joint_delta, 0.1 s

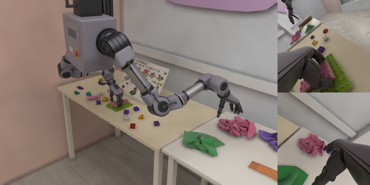R joints 23 23 87 24 -73 -1, 593 -424 195, 0 0 -100, 100 0 0, 96, tips 15 -12 123, 26 105 124, 5 106 125, -16 106 122, -40 102 103. L joints -19 30 105 64 -73 -75, 290 315 11, -1 0 -100, -24 97 1, 57, tips 16 -11 124, 24 -84 125, 5 -84 125, -12 -43 56, -28 -40 51. Torso joints 528. Base. Camera -503 -1320 910, 47 78 -41, 86 -51 1

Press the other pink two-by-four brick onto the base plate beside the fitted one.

R499502502502499500500 L500490485494504486485t504462490i498521497m500519495r500500500l500500500 B500500500
